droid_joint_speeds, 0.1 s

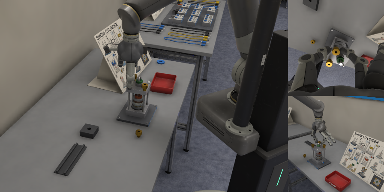R joints -85 18 -46 114 -1 63 38, 391 323 175, 0 0 -100, 91 -42 0, 27, tips 0 -28 176, 30 125 157, 0 22 177, -30 125 157. Torso joints 705. Base. Camera -653 910 824, 72 -46 -51, -51 -86 6

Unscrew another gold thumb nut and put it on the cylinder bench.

[-0.38, 0.10, -0.46, 0.03, 0.18, 0.03, 1.73, 0.83, 0.000, 0.000, 0.000, 0.000, 0.000, 0.000, 0.000, -0.031, -0.001, 0.000, 0.000, 0.000, -0.006, 0.000, 0.000, 0.00]
